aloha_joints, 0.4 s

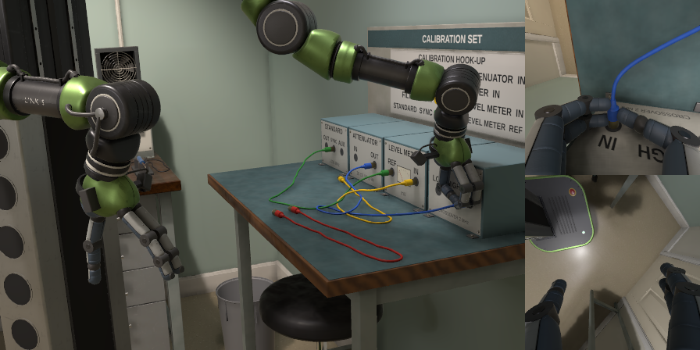R joints 5 -35 120 0 -112 0, 217 -232 927, 22 -2 -97, 97 -9 22, 126, tips 0 -75 146, 12 74 147, -12 74 147. L joints 3 30 44 -24 -85 -53, 636 274 894, 22 -16 -96, -54 80 -26, 6, tips 0 13 127, 12 -10 129, -12 -10 130. Torso joints 816. Base. Camera 707 -903 1257, -37 90 -24, 93 37 -5
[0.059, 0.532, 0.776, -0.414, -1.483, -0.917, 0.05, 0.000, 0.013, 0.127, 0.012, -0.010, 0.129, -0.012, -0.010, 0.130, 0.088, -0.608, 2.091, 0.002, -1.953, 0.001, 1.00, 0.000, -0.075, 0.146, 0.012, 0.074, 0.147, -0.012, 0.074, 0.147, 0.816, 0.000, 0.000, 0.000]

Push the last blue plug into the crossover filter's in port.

[0.060, 0.534, 0.775, -0.413, -1.485, -0.917, 0.09, 0.000, 0.017, 0.127, 0.012, -0.013, 0.130, -0.012, -0.013, 0.131, 0.088, -0.609, 2.091, 0.002, -1.953, 0.001, 1.00, 0.000, -0.075, 0.146, 0.012, 0.074, 0.147, -0.012, 0.074, 0.147, 0.816, 0.000, 0.000, 0.000]
